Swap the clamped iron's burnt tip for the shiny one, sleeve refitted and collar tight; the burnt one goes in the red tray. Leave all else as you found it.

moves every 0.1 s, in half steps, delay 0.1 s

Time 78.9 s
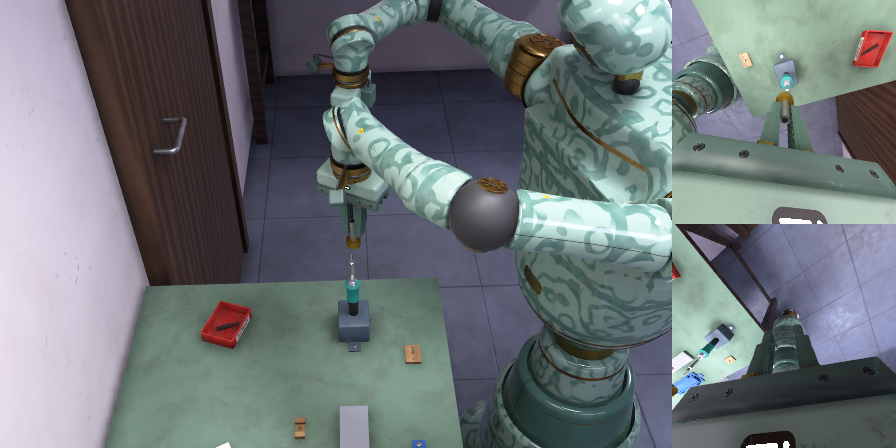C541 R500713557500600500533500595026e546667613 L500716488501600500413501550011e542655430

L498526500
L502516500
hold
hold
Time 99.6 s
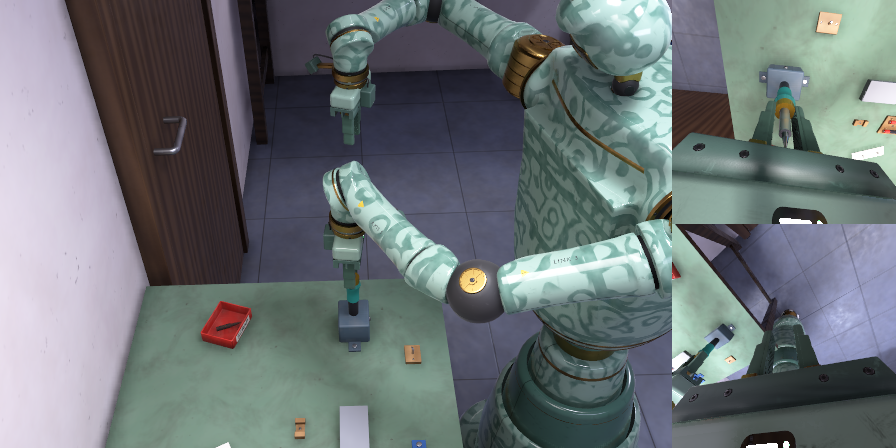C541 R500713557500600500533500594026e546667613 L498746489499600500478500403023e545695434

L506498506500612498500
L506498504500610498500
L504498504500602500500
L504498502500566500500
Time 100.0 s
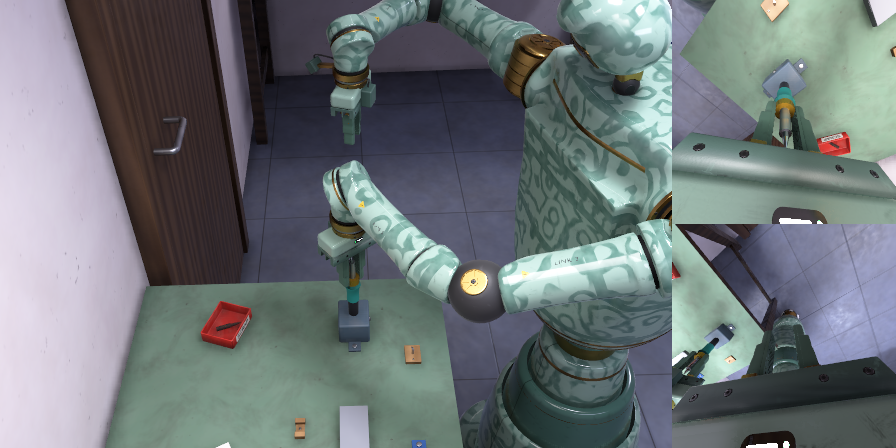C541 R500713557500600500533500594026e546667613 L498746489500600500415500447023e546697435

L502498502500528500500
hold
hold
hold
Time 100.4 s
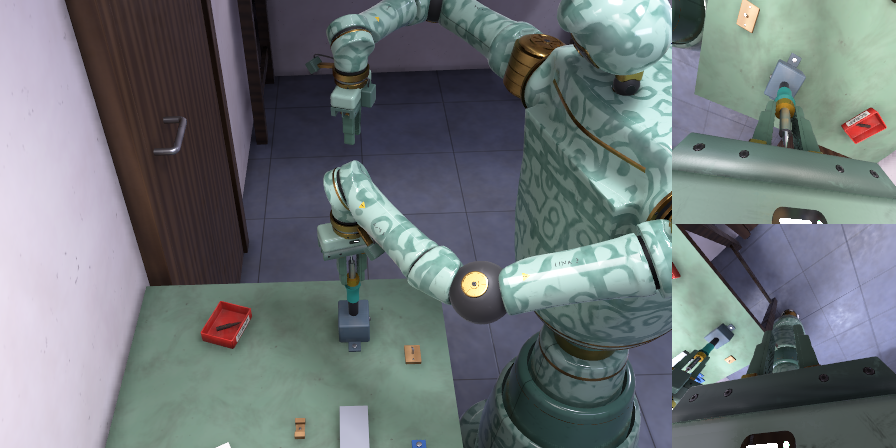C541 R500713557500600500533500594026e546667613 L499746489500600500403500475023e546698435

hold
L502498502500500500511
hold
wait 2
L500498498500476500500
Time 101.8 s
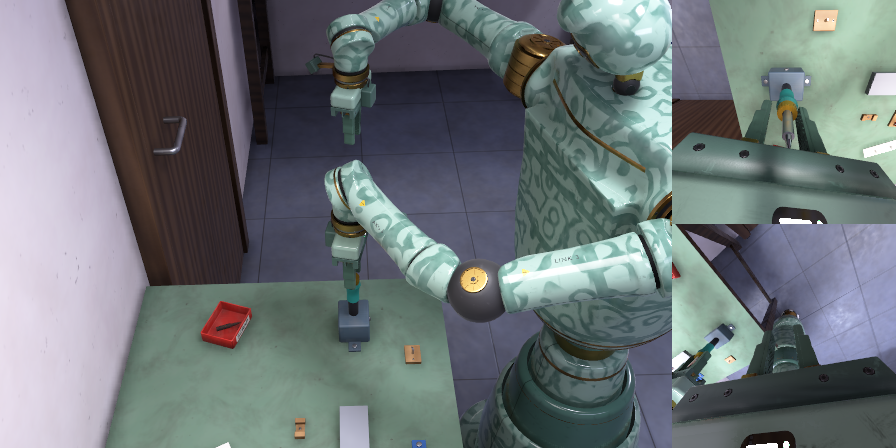C541 R500713557500600500533500594026e546667613 L499746490499600500487500401034e545695434

L502498498500392500500
L502498498500390500500
L502500500500392500500
L500500500500394500500
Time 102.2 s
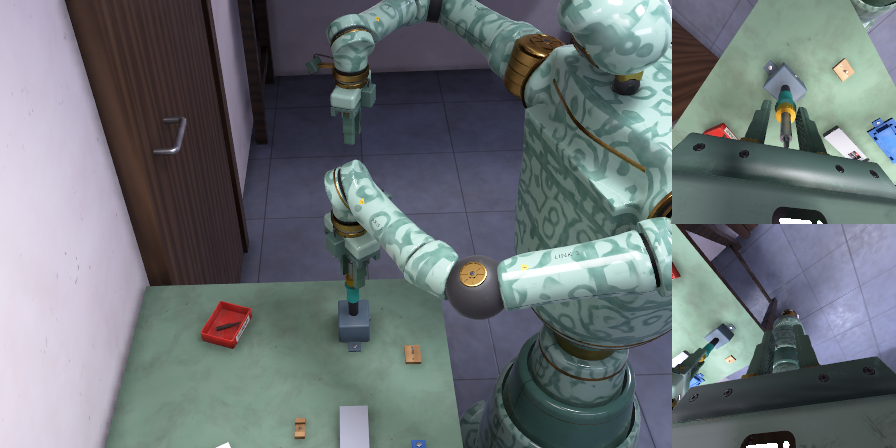C541 R500713557500600500533500594026e546667613 L499746490500600500561500421034e544692433

L500498500500392500500
L502498498502390500500
L502498498502390500500
L502500498500390500500
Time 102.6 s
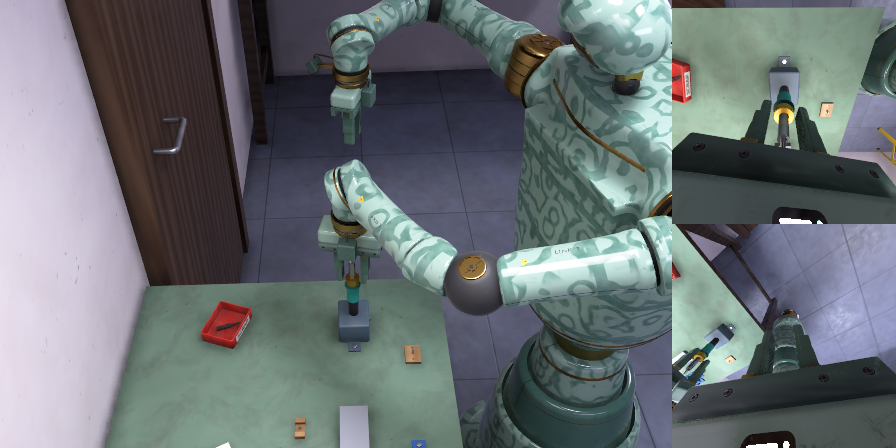C541 R500713557500600500533500594026e546667613 L499746490500600500599500487034e543690432

L502500500500392498500
L502498502502392498500
L500498500502392500500
L500498498500392500500
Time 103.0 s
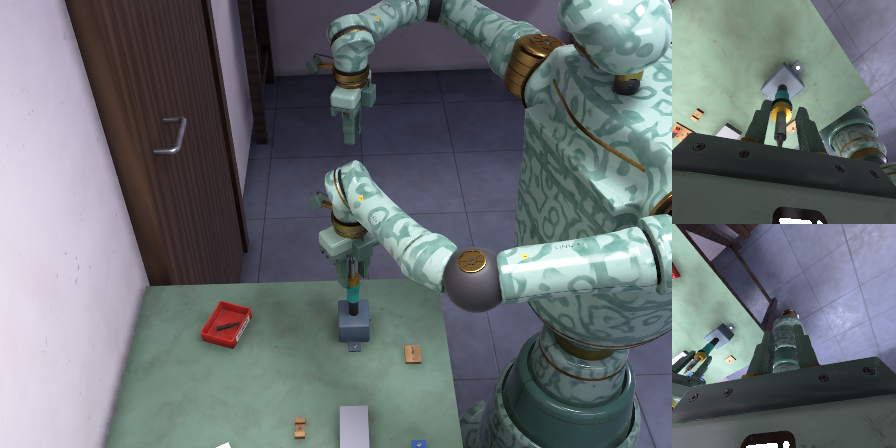C541 R500713557500600500533500594026e546667613 L499747490500600501579500561034e543687432

L502500500500392500500e496476500
L502500500500390500500
L502498500502392500500
L502498500502392500500
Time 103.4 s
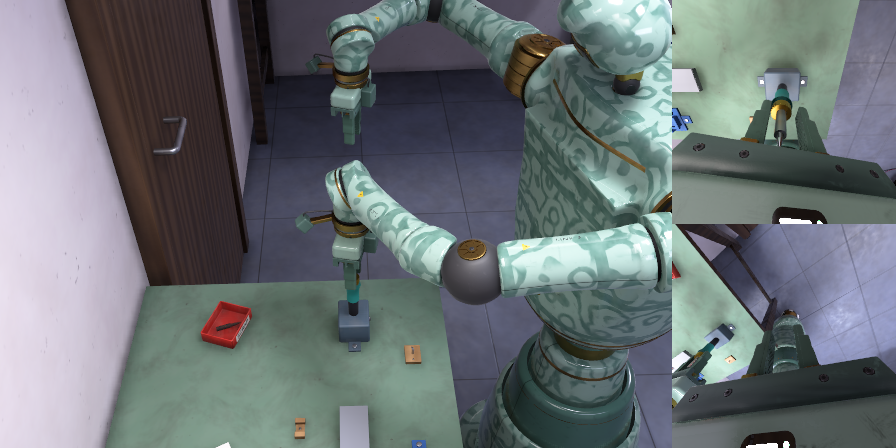C541 R500713557500600500533500594026e546667613 L499747490500600500513500599034e542683432

L500498500502390500500
L500498500500390498500
L502500500500392498500
L502500498500416500500
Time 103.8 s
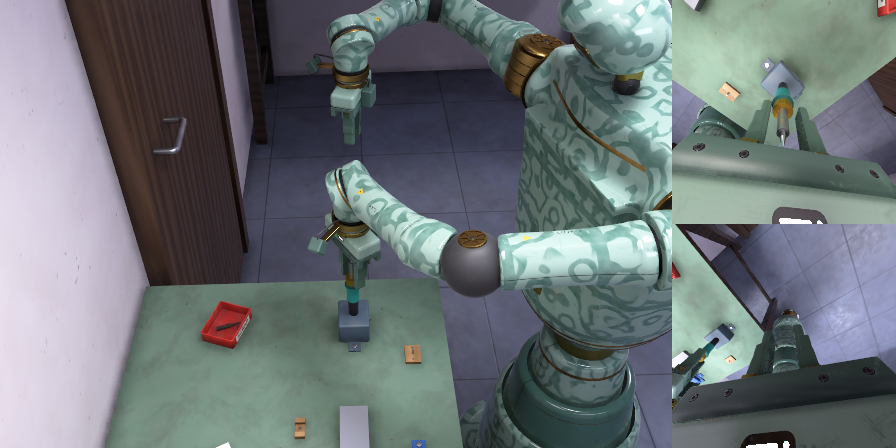C541 R500713557500600500533500594026e546667613 L499747490500600500439500579034e541679432

L502498498502458502500
L500498498
L500498500500500500500
L500500502500500500466
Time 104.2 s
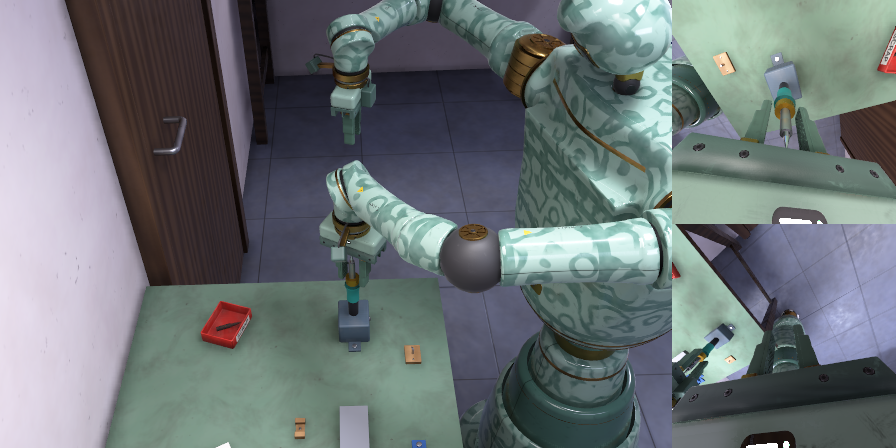C541 R500713557500600500533500594026e546667613 L500747489499600501414499550034e541677432

hold
hold
hold
L500500500500524500500
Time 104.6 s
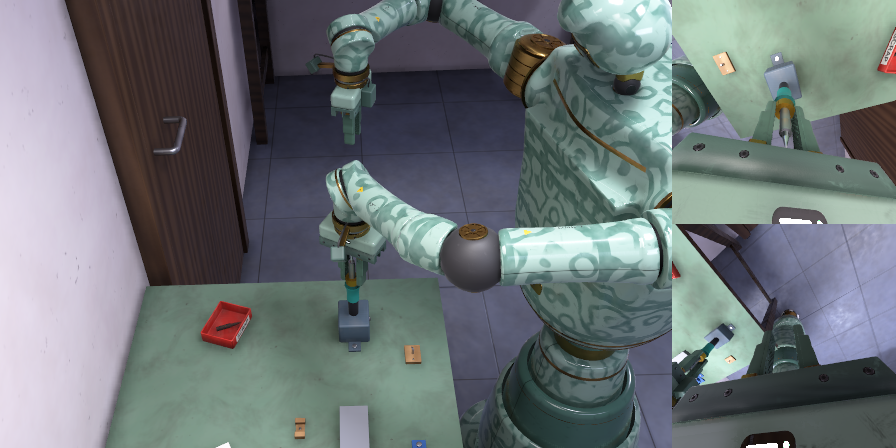C541 R500713557500600500533500594026e546667613 L500747489500600500413500550023e541677432

L500500500500566500500
L500500500500596500500
L500500500500608500500
L498500502498612500500
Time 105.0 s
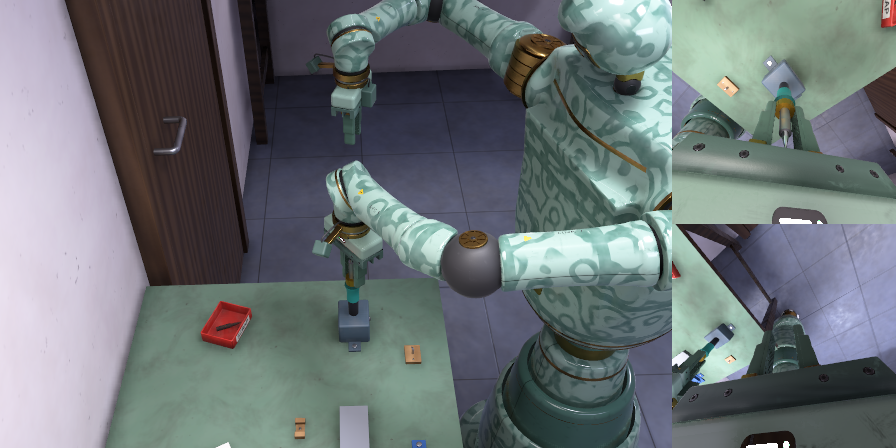C541 R500713557500600500533500594026e546667613 L500747489500600501447499585023e541679431

L498500502498610500500
L498500504500610500500
L498500506500612502500
L498500506500612502500
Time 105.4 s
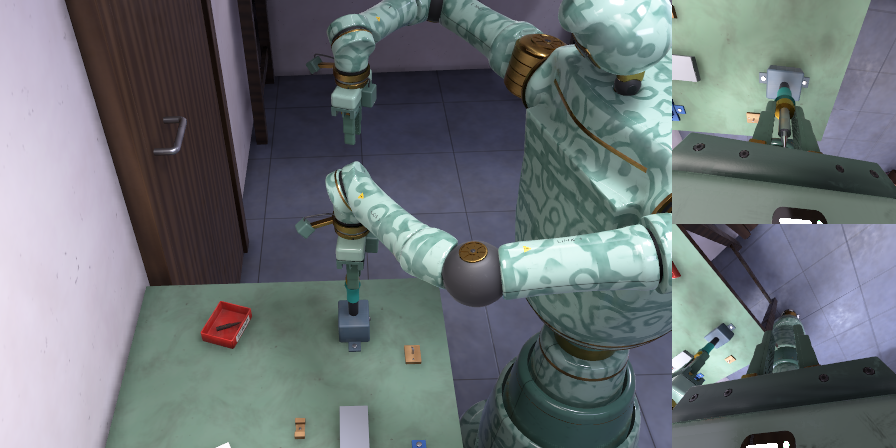C541 R500713557500600500533500594026e546667613 L500747489500600500523500597023e542683431

L498500508500610500500
L498498508500610500500
L498498510502610500500
L499498512502610500500
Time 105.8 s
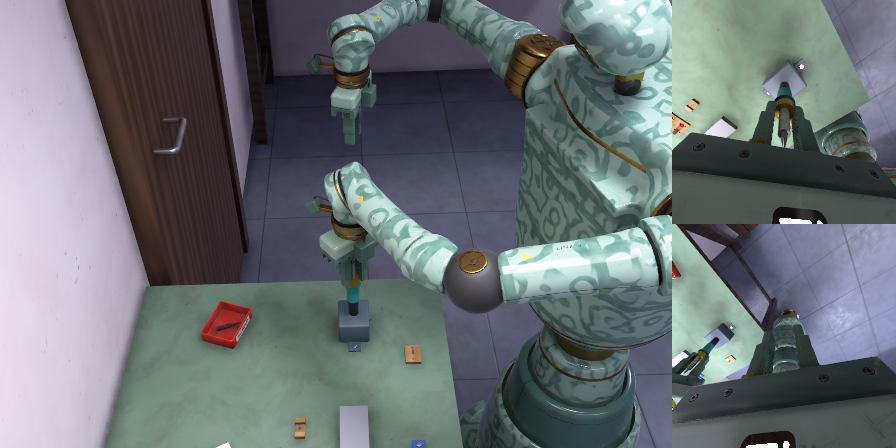C541 R500713557500600500533500594026e546667613 L499747488500600499585500552023e543687432

L499498512502610502500
L501498512502610500500
L501498512502610500500
L503498512502612500500e502510504
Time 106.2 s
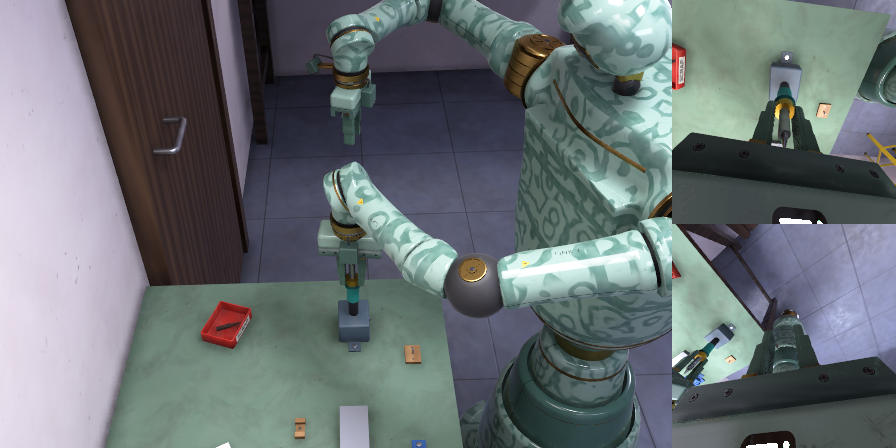C541 R500713557500600500533500594026e546667613 L499747488500600499597500478023e543690432

L503498512502610500500e502508504
L505498512502612498500
L505498512502612498500
L505498512502612498500
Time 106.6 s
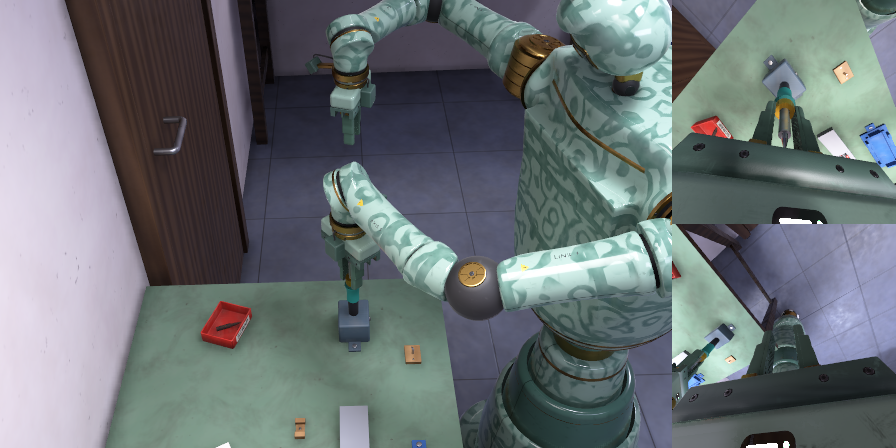C541 R500713557500600500533500594026e546667613 L498747488499600499553500415023e544692433

L508498510502610498500
L508498508502610498500
L508498508500610498500
L508498506500610498500
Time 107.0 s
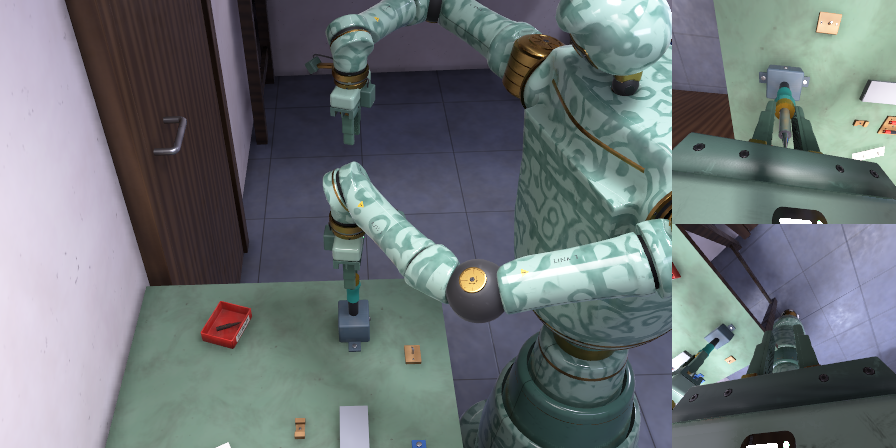C541 R500713557500600500533500594026e546667613 L498747489499600500477500403023e545695434

L508498506500610498500
L506498504500612500500
L506498504500610500500
L504498504500586500500
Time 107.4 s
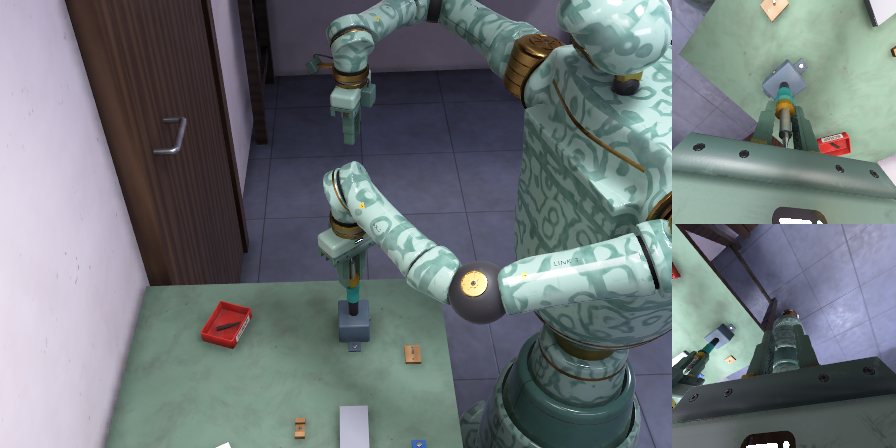C541 R500713557500600500533500594026e546667613 L498747489499600500415500447023e546697435

L504498502500546500500
hold
hold
hold
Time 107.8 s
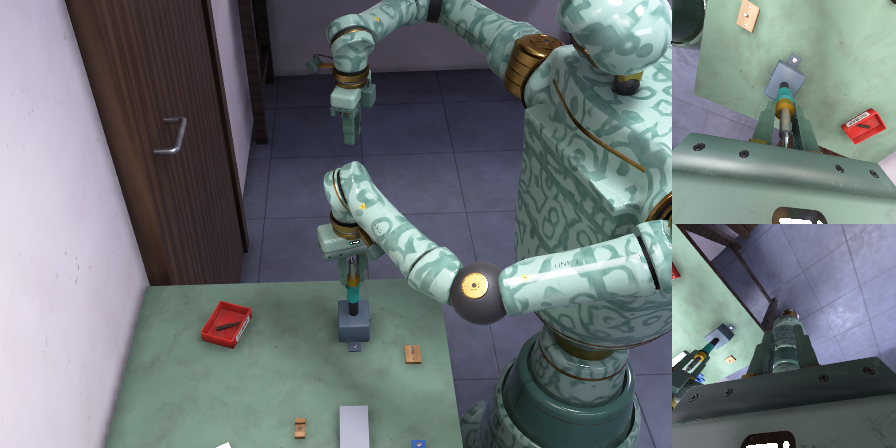C541 R500713557500600500533500594026e546667613 L499747489500600500403500474023e546698435

L502498502500500500511
hold
hold
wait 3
L500498498500478500500
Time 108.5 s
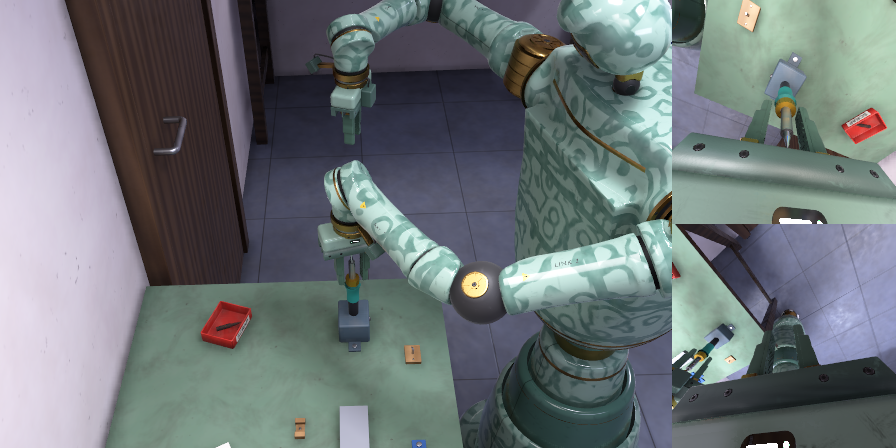C541 R500713557500600500533500594026e546667613 L499747490500600500403500474034e546698436

L500500498500436500500
L502500498500404500500
L502500500500392500500
L502498500502392500500
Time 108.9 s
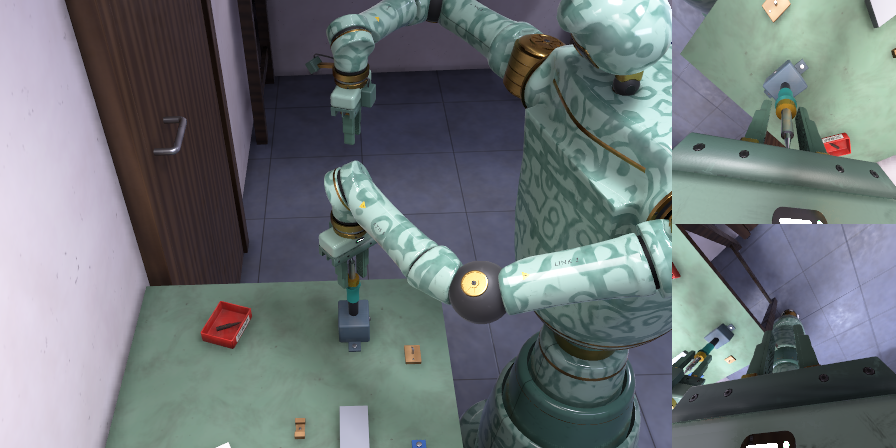C541 R500713557500600500533500594026e546667613 L499747489500600500427500432034e546697435

L502498500502390500500
L502498500500390498500
L500500500500392498500
L500500500500392500500
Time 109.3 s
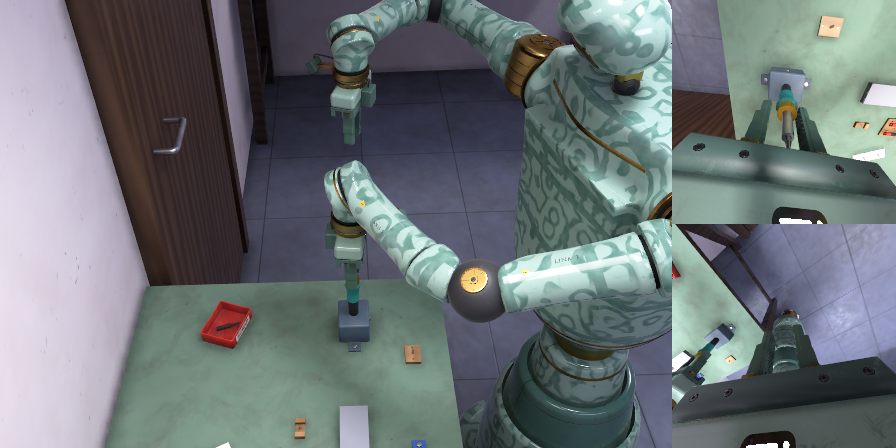C541 R500713557500600500533500594026e546667613 L499747490500600500497500400034e545695434

L502498498500392500500
L502498498500394500500
L502500498500390500500
L502500500500390500500
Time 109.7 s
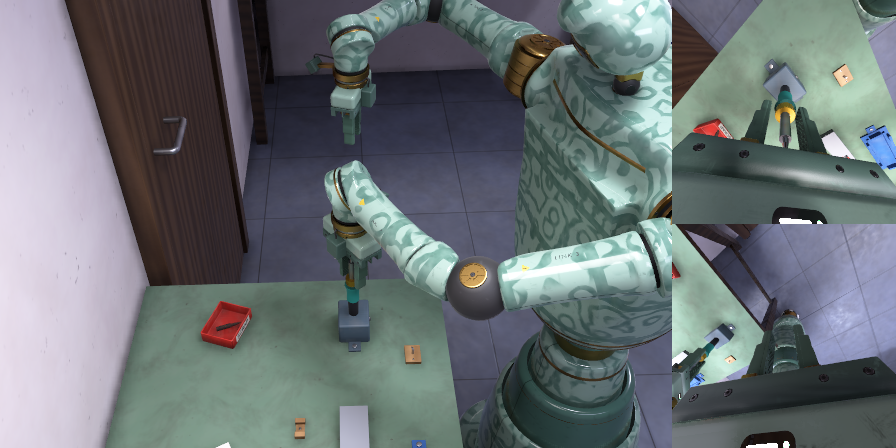C541 R500713557500600500533500594026e546667613 L499747489500600500568500427034e544693433

L500498500500392500500
L500500500502392500500e494480496
L502500500502392500500
L502498498500390500500
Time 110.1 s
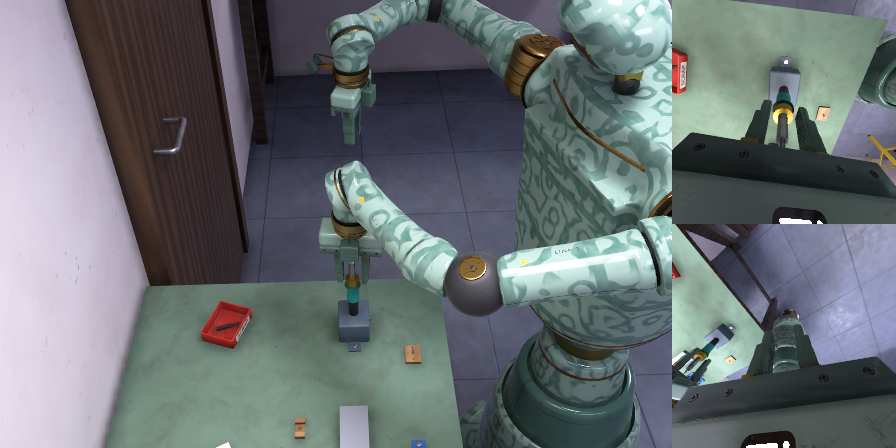C541 R500713557500600500533500594026e546667613 L499747490499600500600501496034e543690432

L502498500500390498500
L500498500502392498500
L500500500502394500500
L502500498500414500500
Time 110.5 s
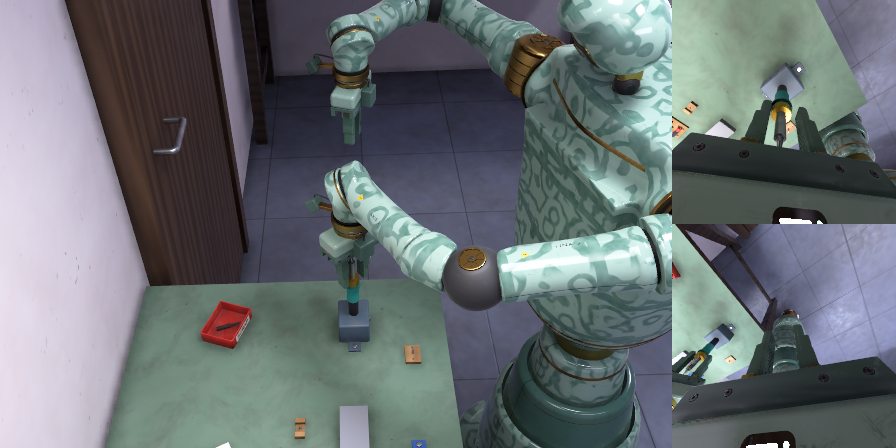C541 R500713557500600500533500594026e546667613 L499747489500600501573500568034e543687432

L502498500500456500500
hold
hold
L500500500500502500466
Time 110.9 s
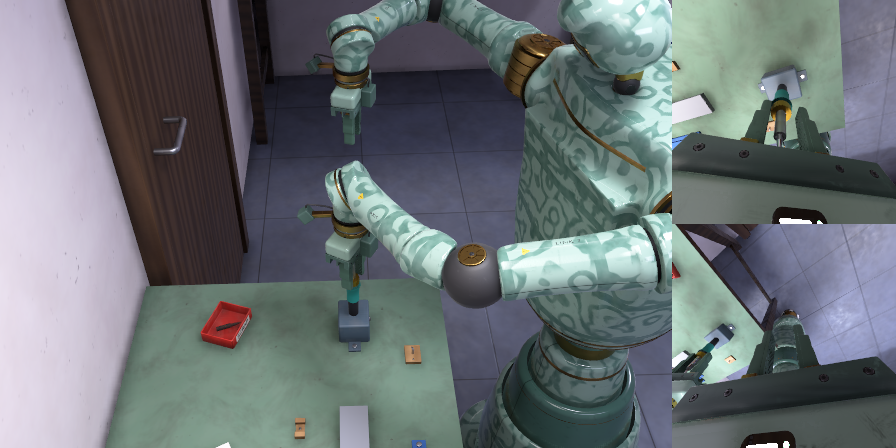C541 R500713557500600500533500594026e546667613 L499747490500600500550500587034e542685432

hold
hold
hold
L504500504502524500500
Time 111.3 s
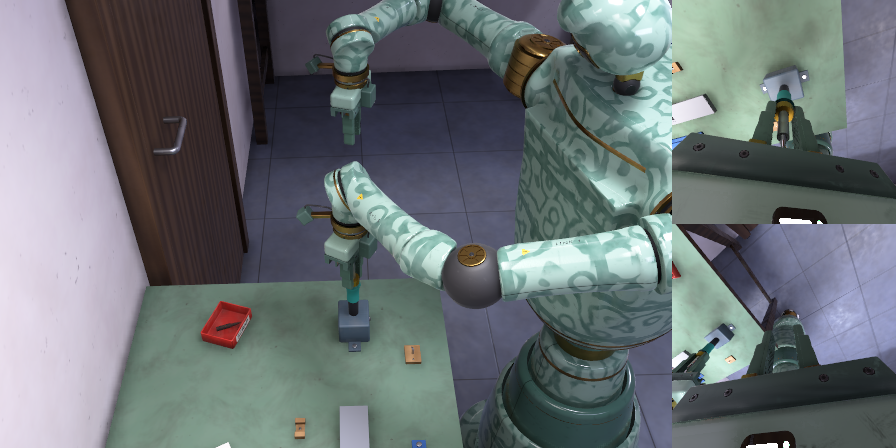C541 R500713557500600500533500594026e546667613 L499747489500600500550500587023e542685432

L504500504502564500500
L504500504500594498500
L504500504500606498500
L504500506500608500500
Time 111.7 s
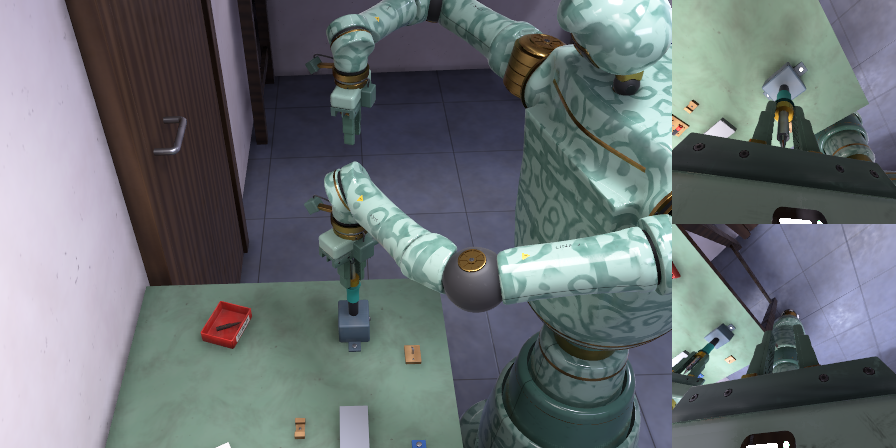C541 R500713557500600500533500594026e546667613 L499747489500600500584500554023e543687432

L504500506500610500500
L504500504500608500500
L502498504500608500500
L502498504500608500500
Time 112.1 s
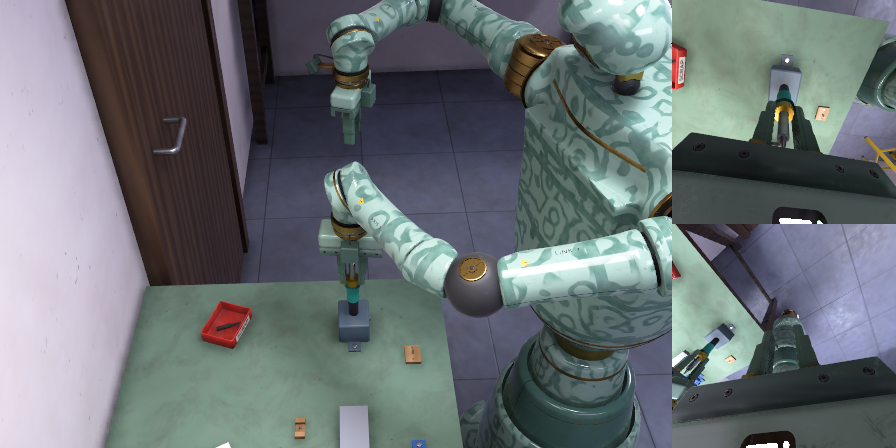C541 R500713557500600500533500594026e546667613 L499747489500600500598500480023e543690432

L502498506500608500500
L502498506500608500500
L502498506500608500500
L500498506500610500500
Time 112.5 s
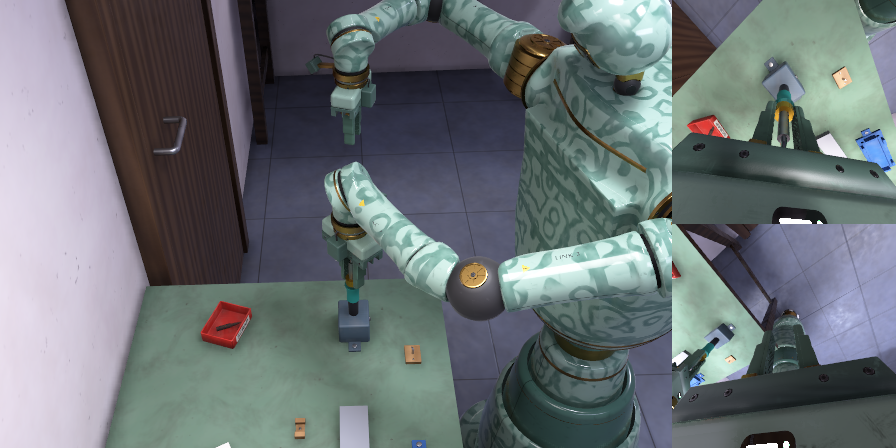C541 R500713557500600500533500594026e546667613 L499747489500600500565500424023e544693433

L500498506500608500500
L500498506500608500500
L500498506500610500500
L500498508502608500500
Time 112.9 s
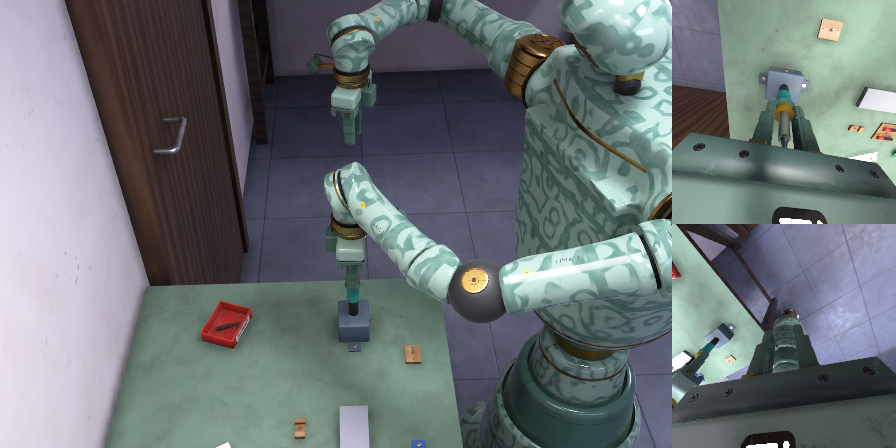C541 R500713557500600500533500594026e546667613 L499747489500600500483500401023e545695434

L500498508502608500500
L500498508502608500500
L500498508502610500500
L502498508500588500500
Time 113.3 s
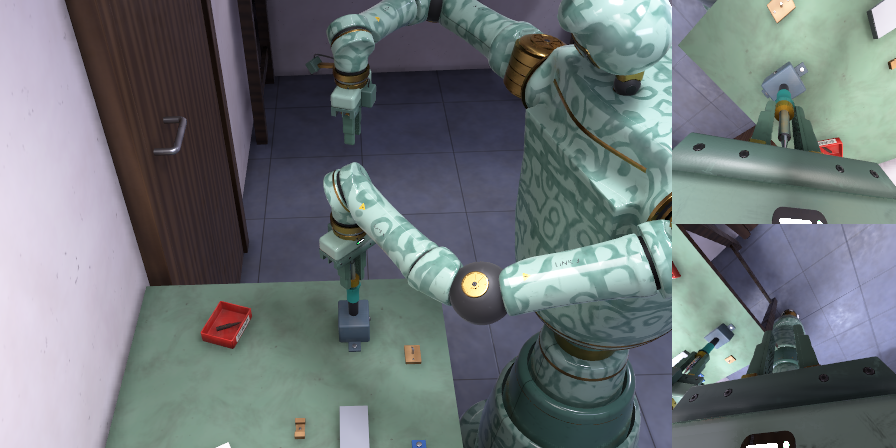C541 R500713557500600500533500594026e546667613 L499747489500600500420500440024e546697435

L502498504500546500500
L504498502502516500500
hold
hold
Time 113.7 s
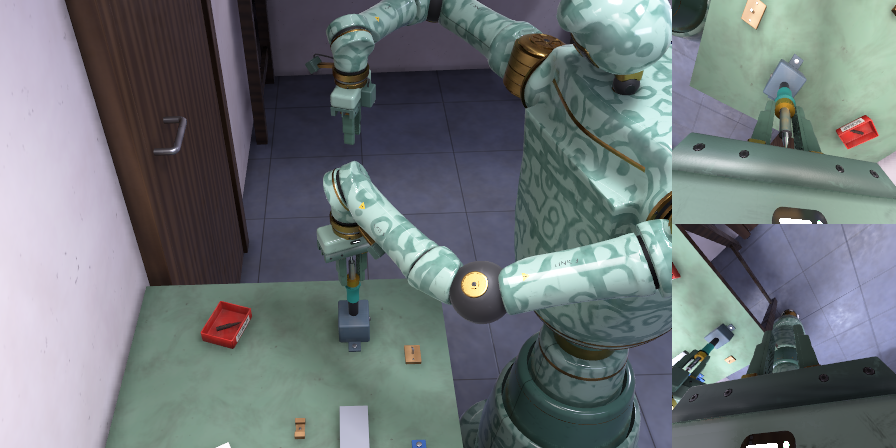C541 R500713557500600500533500594026e546667613 L499747489500600500406500465024e546698436

hold
L502498502500502500516
hold
hold
L502500498
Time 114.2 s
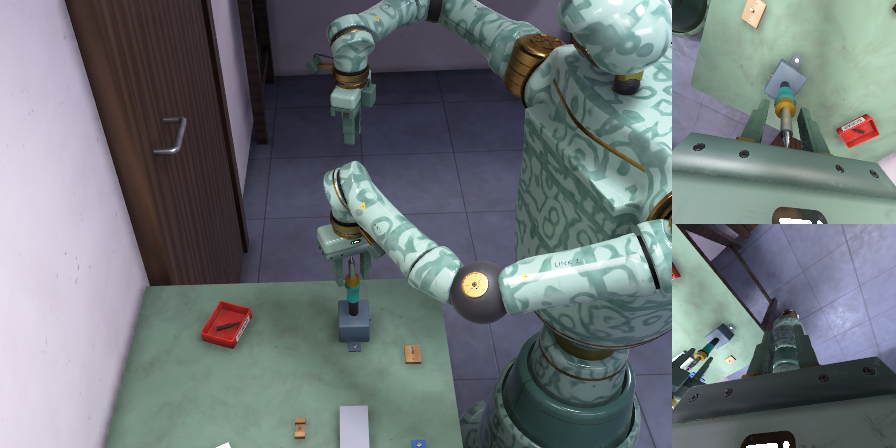C541 R500713557500600500533500594026e546667613 L499747490500600501406500466040e546698436

L502494498
L502482498
L500458500
L500432500
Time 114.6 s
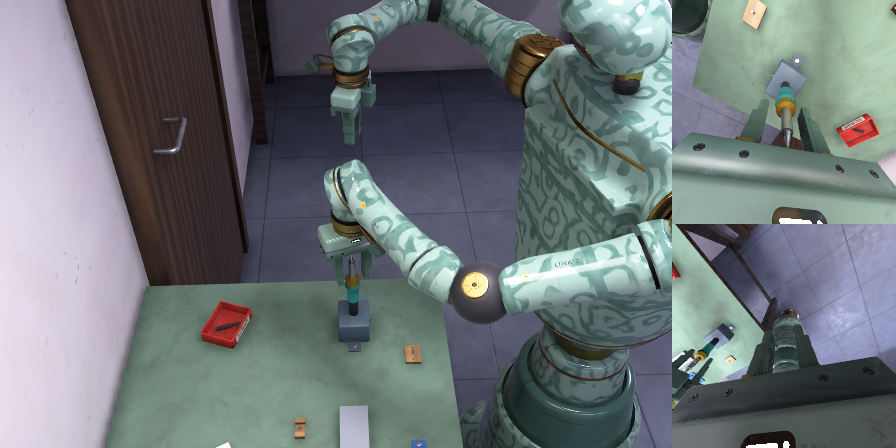C541 R500713557500600500533500594026e546667613 L499745490500600501406500467040e546697435

L502410500
L502398498
L507402480500500498512
L514418453
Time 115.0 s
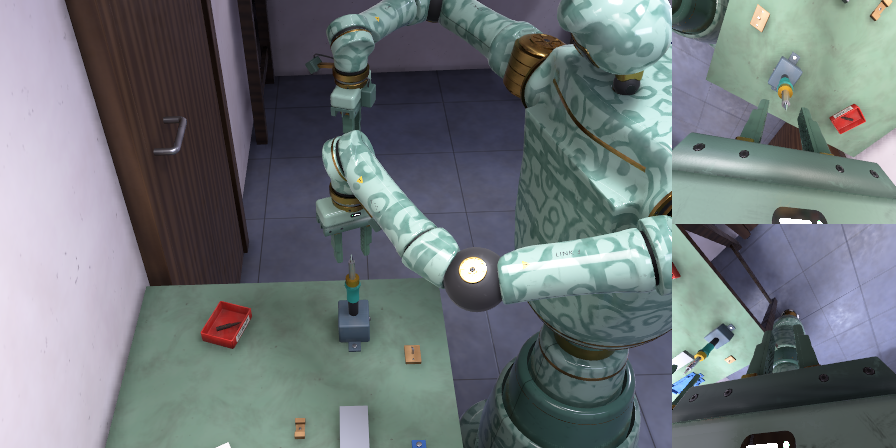C541 R500713557500600500533500594026e546667613 L499728489499600501406500466040e543688434

L520440423500498500515
L523460403
L525474397500500498513
L527478395
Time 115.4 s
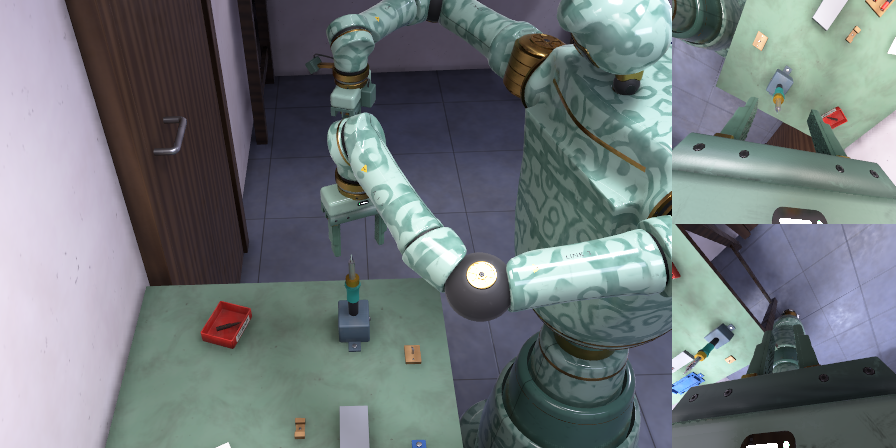C541 R500713557500600500533500594026e546667613 L502715476499600501406499466067e542679418

L527480399
L525480405
L520484423
L513490447
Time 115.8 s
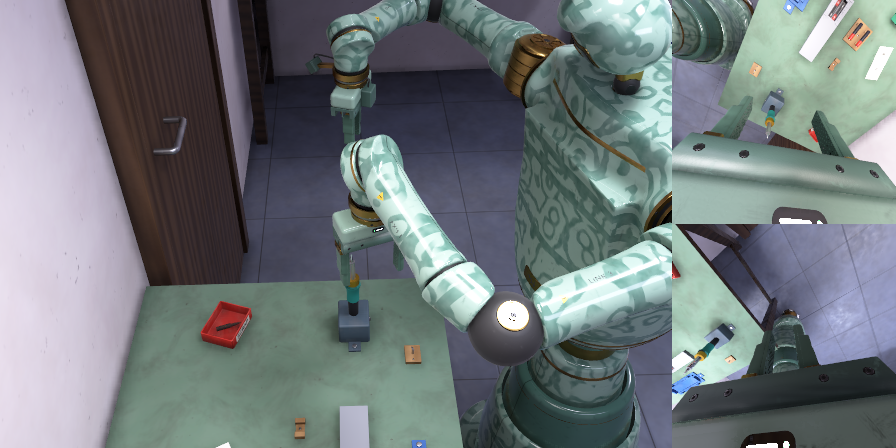C541 R500713557500600500533500594026e546667613 L507710455499600501406500466080e547676398

L507496470
L503498488
hold
hold
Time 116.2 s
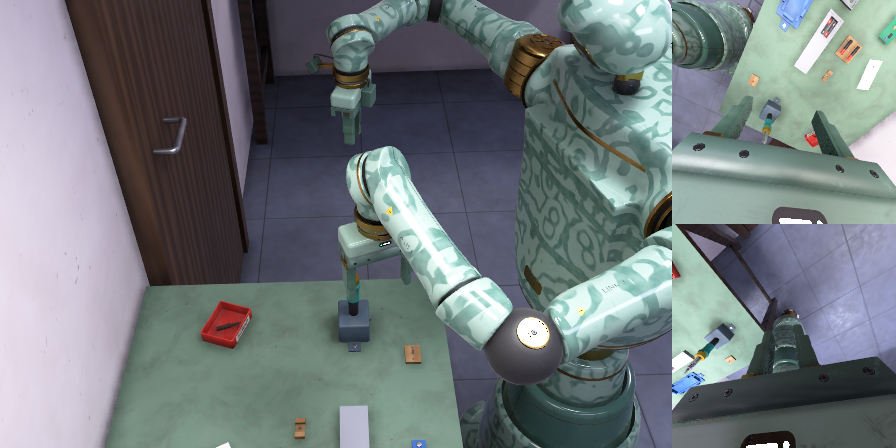C541 R500713557500600500533500594026e546667613 L509709447500600501406500466080e550675392

L502500500
hold
hold
hold
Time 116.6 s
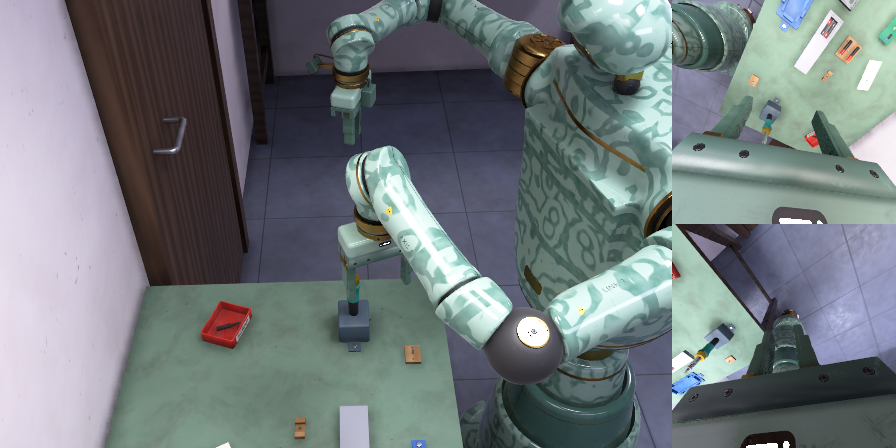C541 R500713557500600500533500594026e546667613 L509709447500600501406500466080e550675392

hold
hold
hold
hold
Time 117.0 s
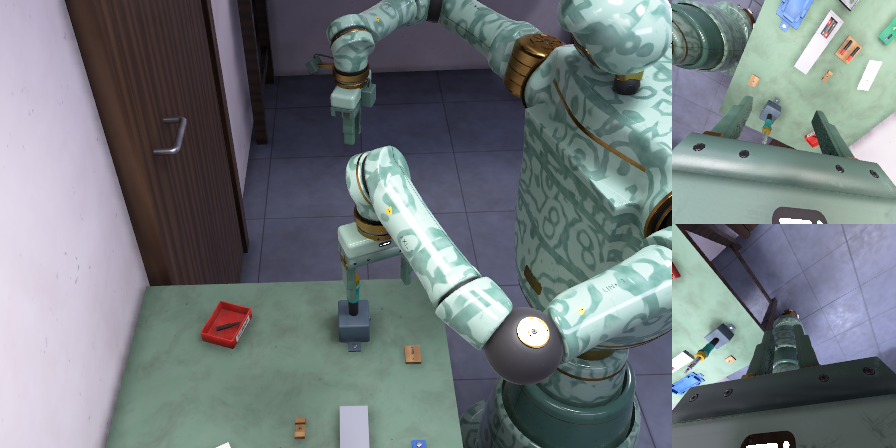C541 R500713557500600500533500594026e546667613 L509709447500600501406500466080e550675392

done
